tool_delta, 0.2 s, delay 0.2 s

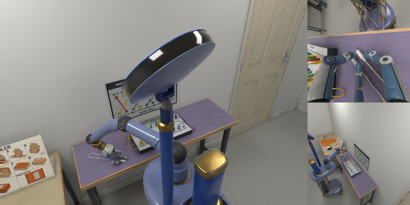R -304 1124 945, 67 74 -6, -73 67 8, 27, tips 0 -22 146, 19 11 147, -19 11 146. Base. Camera 1157, -3 57 82, 100 6 0

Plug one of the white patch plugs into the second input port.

R501504517500500500500t500499500i500501500m500500500 B500500500
